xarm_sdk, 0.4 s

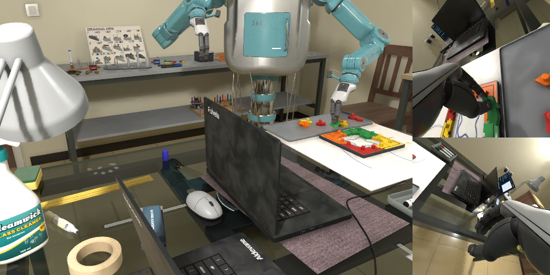R 439 -229 290, 0 0 -100, 97 26 0, 31, tips 15 24 124, 24 70 125, 6 70 125. L 453 274 63, 0 -1 -100, -91 41 0, 1, tips 15 -34 124, 16 -58 126, 6 -43 71. Base. Camera 1711 6 469, -91 -16 -37, -17 99 -1
right.set_servo_cartesian([438.8, -229.4, 289.7, -180.0, 0.0, 104.8])
right.set_gripper_position(279)
right.move_thumb(15.2, 23.8, 124.0)
right.move_index(23.6, 70.3, 124.9)
right.move_middle(6.1, 70.3, 125.0)
left.set_servo_cartesian([452.8, 274.0, 63.4, -179.8, -0.4, -114.2])
left.set_gripper_position(10)
left.move_thumb(15.1, -34.4, 124.3)
left.move_index(15.9, -57.8, 125.8)
left.move_middle(6.4, -43.4, 70.8)
base.move(0.0, 0.0, 0.0)

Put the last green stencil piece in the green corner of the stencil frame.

right.set_servo_cartesian([438.7, -229.6, 289.7, -180.0, 0.0, 104.8])
right.set_gripper_position(282)
right.move_thumb(15.3, 23.6, 123.9)
right.move_index(23.6, 70.4, 124.9)
right.move_middle(6.1, 70.3, 124.9)
left.set_servo_cartesian([469.2, 334.3, 51.9, -179.3, -0.8, -133.3])
left.set_gripper_position(0)
left.move_thumb(15.4, -37.9, 123.4)
left.move_index(16.5, -54.0, 124.7)
left.move_middle(6.4, -43.3, 70.5)
base.move(-0.1, -0.1, 0.0)
